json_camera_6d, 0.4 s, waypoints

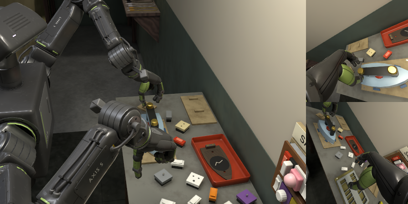R -3 153 806, -3 83 55, 72 -37 59, 68, tips 15 5 125, 24 88 126, 6 88 126, -10 40 66, -21 39 59. L -9 -4 1179, -2 84 55, -82 30 -49, 36, tips 15 -21 124, 24 -73 125, 6 -72 125, -10 -41 66, -21 -39 60. Base. Camera 782, 3 -84 -55
{"right": {"position": [-0.003, 0.153, 0.806], "rotation": [-0.695, -0.412, 0.589, 0.719, -0.367, 0.591], "gripper": 0.068, "thumb": [0.015, 0.005, 0.125], "index": [0.024, 0.088, 0.126], "middle": [0.006, 0.088, 0.126], "ring": [-0.010, 0.040, 0.066], "little": [-0.021, 0.039, 0.059]}, "left": {"position": [-0.009, -0.004, 1.179], "rotation": [0.578, 0.455, -0.677, -0.816, 0.305, -0.491], "gripper": 0.036, "thumb": [0.015, -0.021, 0.124], "index": [0.024, -0.073, 0.125], "middle": [0.006, -0.072, 0.125], "ring": [-0.010, -0.041, 0.066], "little": [-0.021, -0.039, 0.060]}, "base": [0.000, 0.000, 0.000]}

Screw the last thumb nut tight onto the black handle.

{"right": {"position": [-0.004, 0.153, 0.806], "rotation": [-0.695, -0.413, 0.589, 0.719, -0.367, 0.591], "gripper": 0.068, "thumb": [0.015, 0.005, 0.125], "index": [0.024, 0.088, 0.126], "middle": [0.006, 0.089, 0.126], "ring": [-0.010, 0.040, 0.066], "little": [-0.021, 0.039, 0.059]}, "left": {"position": [-0.010, -0.003, 1.178], "rotation": [0.988, 0.100, -0.118, -0.153, 0.539, -0.829], "gripper": 0.037, "thumb": [0.015, -0.021, 0.124], "index": [0.024, -0.073, 0.125], "middle": [0.006, -0.072, 0.125], "ring": [-0.010, -0.041, 0.066], "little": [-0.021, -0.039, 0.060]}, "base": [0.000, 0.000, 0.000]}
